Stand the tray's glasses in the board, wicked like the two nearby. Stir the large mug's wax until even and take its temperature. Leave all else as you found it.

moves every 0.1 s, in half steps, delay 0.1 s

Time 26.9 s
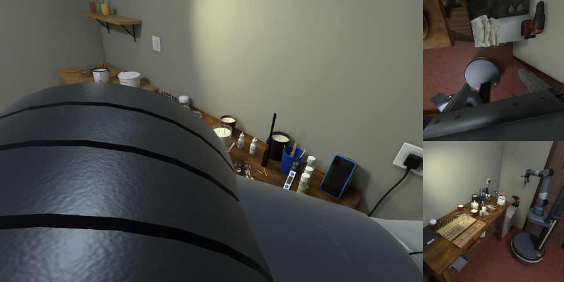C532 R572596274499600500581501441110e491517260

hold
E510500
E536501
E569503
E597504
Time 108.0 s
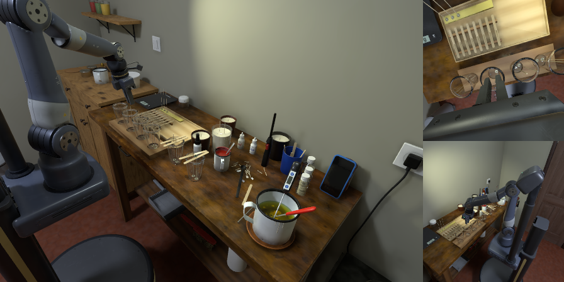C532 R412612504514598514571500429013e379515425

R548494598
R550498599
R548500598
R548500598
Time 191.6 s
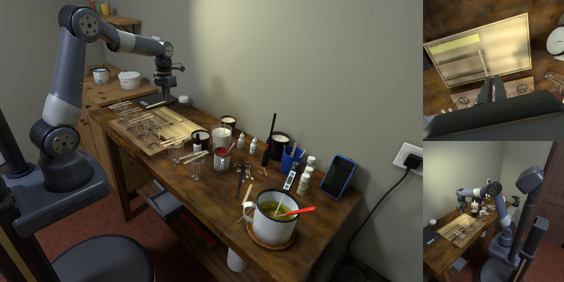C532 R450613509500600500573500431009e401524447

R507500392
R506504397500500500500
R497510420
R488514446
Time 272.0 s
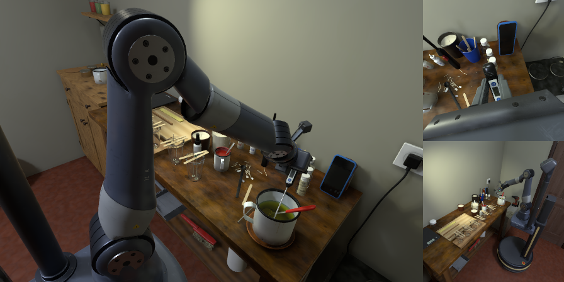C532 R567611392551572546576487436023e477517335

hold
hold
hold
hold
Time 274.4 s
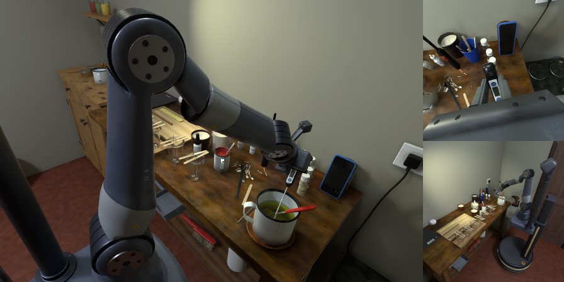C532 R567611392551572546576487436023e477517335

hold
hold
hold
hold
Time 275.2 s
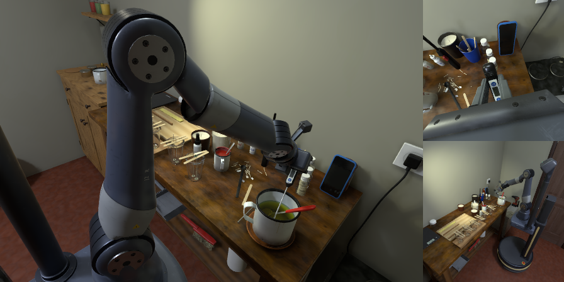C532 R567611392551572546576487436023e477517335

hold
hold
hold
hold
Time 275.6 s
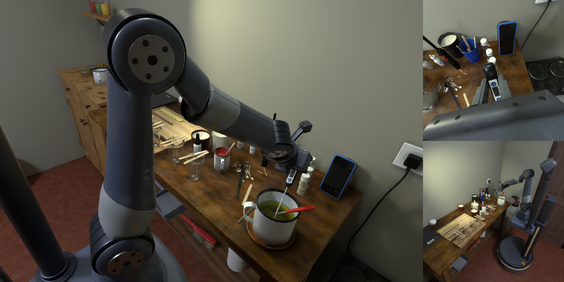C532 R567611392551572546576487436023e477517335

hold
hold
hold
hold
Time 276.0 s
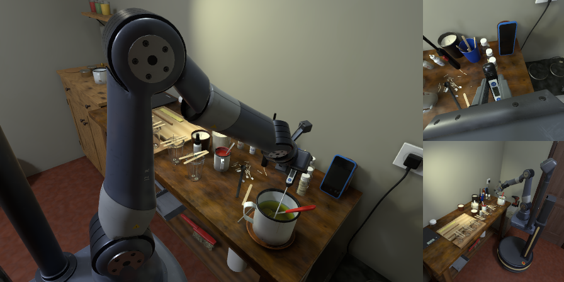C532 R567611392551572546576487436023e477517335

hold
hold
hold
hold
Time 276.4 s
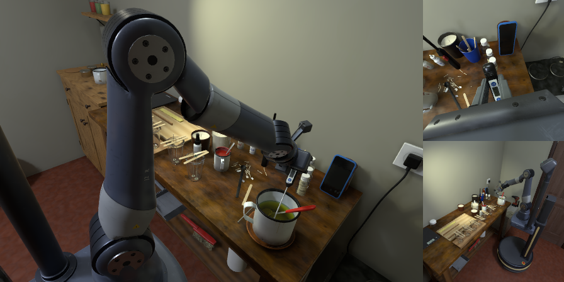C532 R567611392551572546576487436023e477517335

hold
hold
hold
hold
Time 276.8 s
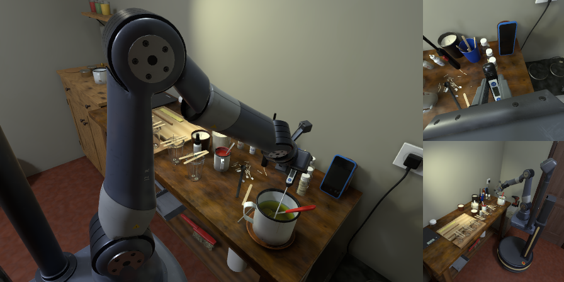C532 R567611392551572546576487436023e477517335

hold
hold
hold
hold
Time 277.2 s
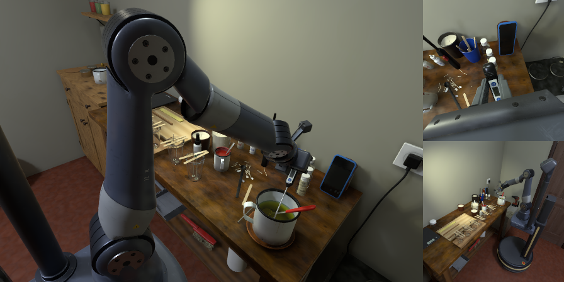C532 R567611392551572546576487436023e477517335

hold
hold
hold
hold
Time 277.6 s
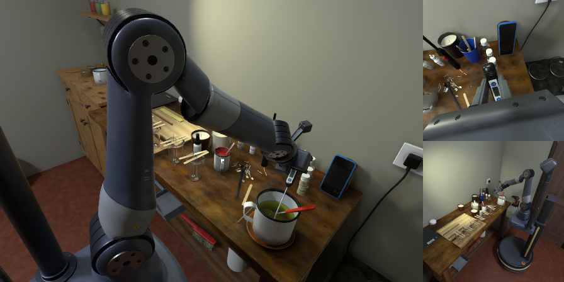C532 R567611392551572546576487436023e477517335

hold
hold
hold
hold
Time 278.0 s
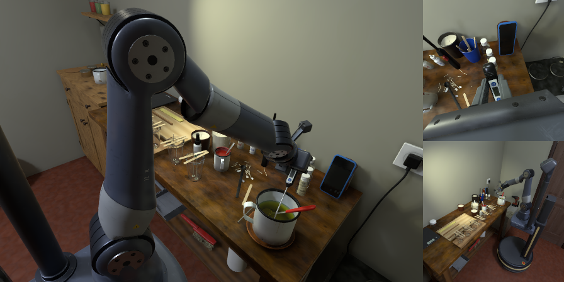C532 R567611392551572546576487436023e477517335

hold
hold
hold
hold
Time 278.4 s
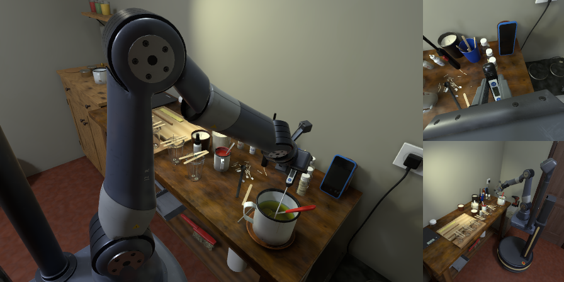C532 R567611392551572546576487436023e477517335

hold
hold
hold
hold
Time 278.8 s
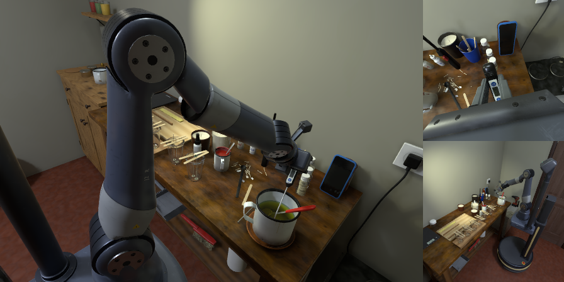C532 R567611392551572546576487436023e477517335

hold
hold
hold
hold
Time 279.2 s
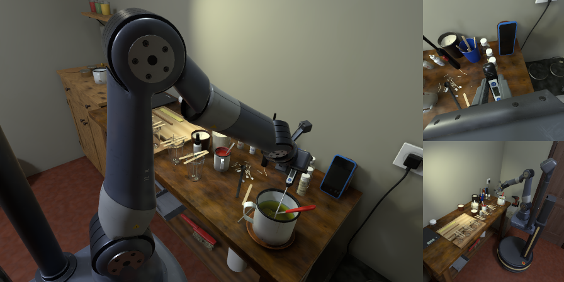C532 R567611392551572546576487436023e477517335

hold
hold
hold
hold
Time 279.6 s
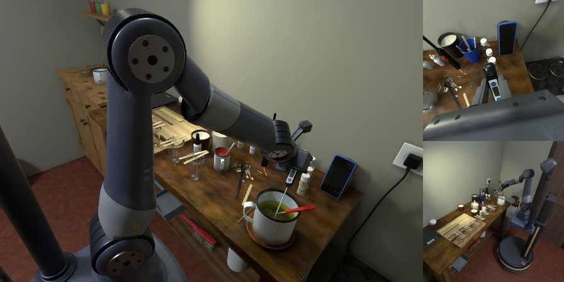C532 R567611392551572546576487436023e477517335

hold
hold
hold
hold
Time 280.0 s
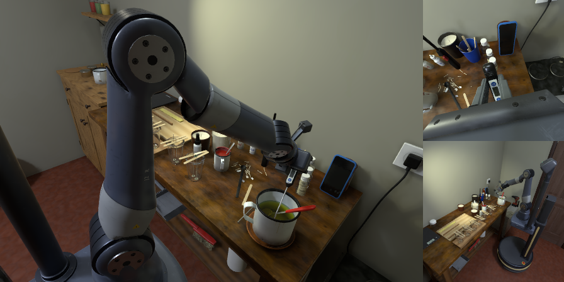C532 R567611392551572546576487436023e477517335

hold
hold
hold
hold
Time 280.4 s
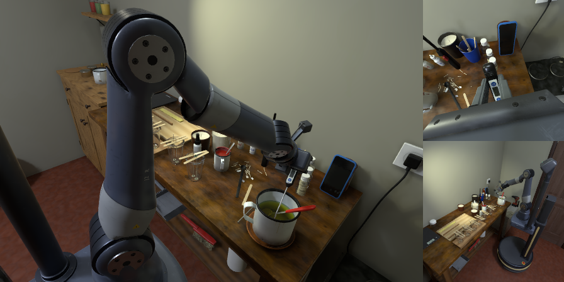C532 R567611392551572546576487436023e477517335

hold
hold
hold
hold
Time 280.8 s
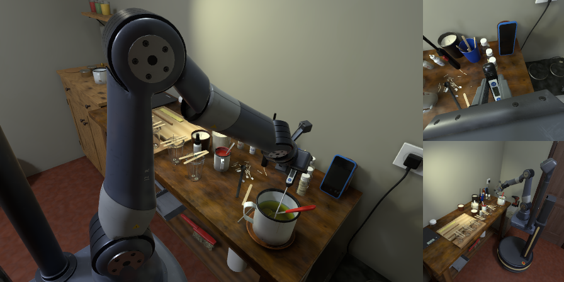C532 R567611392551572546576487436023e477517335

hold
hold
hold
hold
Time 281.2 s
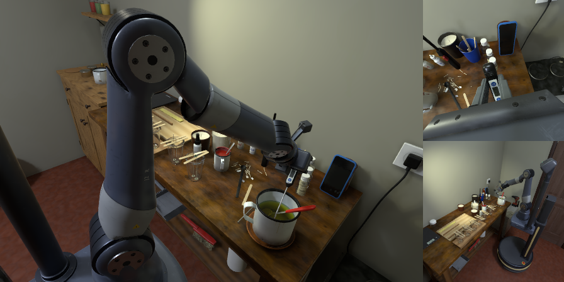C532 R567611392551572546576487436023e477517335

hold
hold
hold
hold
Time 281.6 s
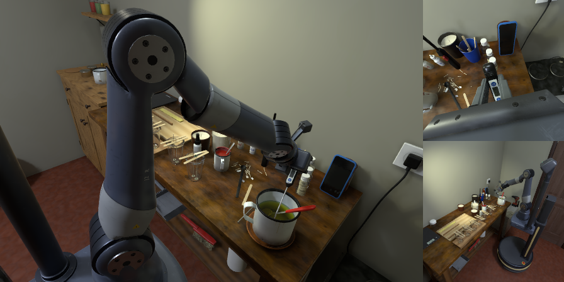C532 R567611392551572546576487436023e477517335

hold
hold
hold
hold
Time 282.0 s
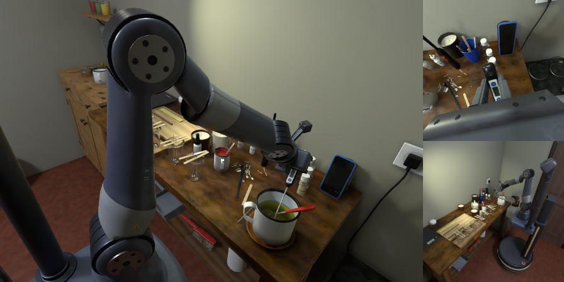C532 R567611392551572546576487436023e477517335

hold
hold
hold
hold
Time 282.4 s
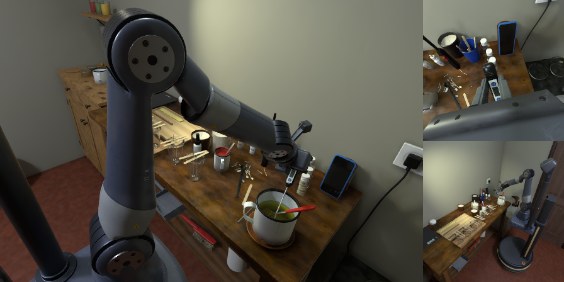C532 R567611392551572546576487436023e477517335

hold
hold
hold
hold
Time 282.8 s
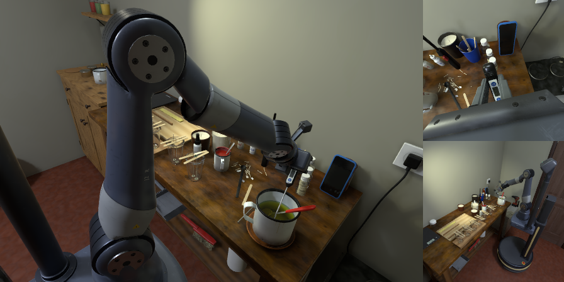C532 R567611392551572546576487436023e477517335

hold
hold
hold
hold
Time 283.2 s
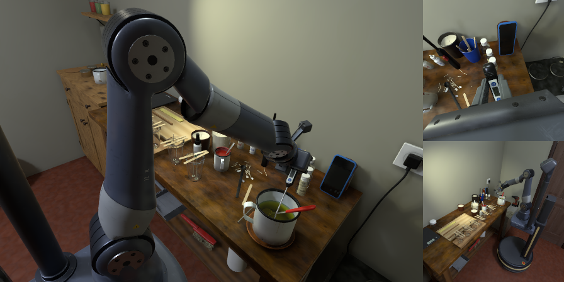C532 R567611392551572546576487436023e477517335

hold
hold
R497508495
R493516490
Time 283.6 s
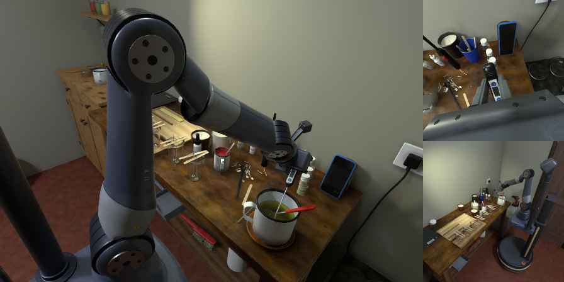C532 R567611392551572546576487436023e477517335

R493516490
R494514492
R496510493
R497506495500500500522
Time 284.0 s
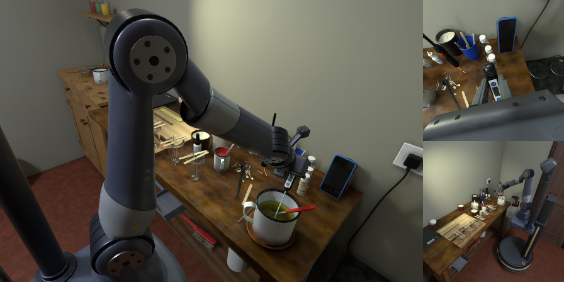C532 R566614391551572546576487436023e478517335

hold
hold
hold
hold
